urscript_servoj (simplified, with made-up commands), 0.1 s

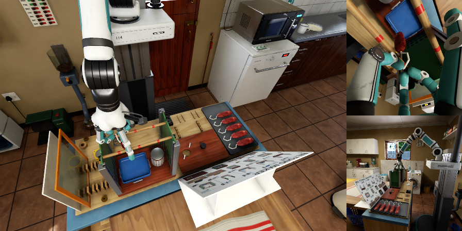R joints 14 38 101 -9 41 80, 581 -154 273, -2 -9 -100, 4 -99 9, 13, tips 0 -14 132, 98 -32 140, 9 11 133, -9 11 132, -101 -33 139. Torso joints 987. Base. Camera 940 -98 757, -60 25 -76, 35 94 4
servoj([0.2433, 0.6683, 1.7690, -0.1495, 0.7089, 1.4039])
rq_move(235)
set_thumb([0.000, -0.014, 0.132])
set_index([0.098, -0.032, 0.140])
set_middle([0.009, 0.011, 0.133])
set_ring([-0.009, 0.011, 0.132])
set_little([-0.101, -0.033, 0.139])
set_torso([0.987])
set_base([0.000, 0.000, 0.0000])

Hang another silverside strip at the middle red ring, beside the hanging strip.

rq_move(233)
set_index([0.109, -0.036, 0.132])
set_middle([0.009, 0.012, 0.133])
set_ring([-0.010, 0.011, 0.132])
set_little([-0.113, -0.037, 0.129])
set_base([0.000, 0.000, -0.0001])
